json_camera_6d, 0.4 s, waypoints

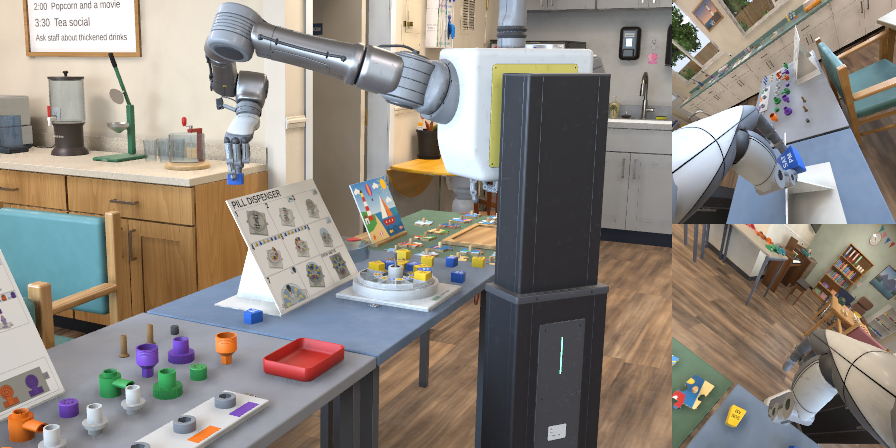R 438 -71 2397, 0 98 19, 92 8 -39, 35, tips 13 15 134, 16 86 135, 7 47 80, -11 43 71. L -247 -126 2065, -2 98 21, 15 -21 97, 15, tips 15 -28 134, 16 -70 135, 7 -48 70, -11 -45 63. Base. Camera 600, 0 -98 -20
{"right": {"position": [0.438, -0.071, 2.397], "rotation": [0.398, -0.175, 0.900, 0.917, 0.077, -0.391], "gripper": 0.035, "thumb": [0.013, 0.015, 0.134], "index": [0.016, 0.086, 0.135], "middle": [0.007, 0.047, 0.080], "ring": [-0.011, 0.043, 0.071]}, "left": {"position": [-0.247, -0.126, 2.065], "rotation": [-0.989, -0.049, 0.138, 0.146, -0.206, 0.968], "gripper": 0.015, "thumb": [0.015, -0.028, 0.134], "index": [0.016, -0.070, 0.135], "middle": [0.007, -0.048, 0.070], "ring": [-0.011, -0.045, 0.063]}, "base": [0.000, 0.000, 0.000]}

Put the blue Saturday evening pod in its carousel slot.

{"right": {"position": [0.438, -0.071, 2.397], "rotation": [0.398, -0.175, 0.901, 0.917, 0.079, -0.390], "gripper": 0.035, "thumb": [0.013, 0.015, 0.134], "index": [0.016, 0.085, 0.135], "middle": [0.007, 0.047, 0.080], "ring": [-0.011, 0.044, 0.071]}, "left": {"position": [-0.117, -0.094, 2.061], "rotation": [-0.947, 0.055, -0.316, -0.321, -0.190, 0.928], "gripper": 0.000, "thumb": [0.016, -0.040, 0.132], "index": [0.018, -0.059, 0.132], "middle": [0.007, -0.048, 0.070], "ring": [-0.011, -0.045, 0.062]}, "base": [0.000, 0.000, -0.001]}
